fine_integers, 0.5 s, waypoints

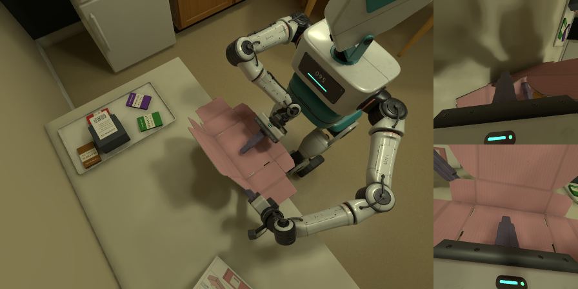R 468 13 799, 86 2 -51, 2 -100 -1, 0. L 566 164 821, -9 -69 -72, 22 -72 66, 0. Base. Camera 794 265 1808, -22 -31 -92, -83 56 1
46826,1254,79902,-27175,-200,-15430,0,56575,16431,82125,23730,2169,-2133,0,0,0,0

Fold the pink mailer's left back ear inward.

46602,1041,78468,-27583,-289,-14845,29,52754,17381,83040,24767,2667,-869,0,11,-3,-1
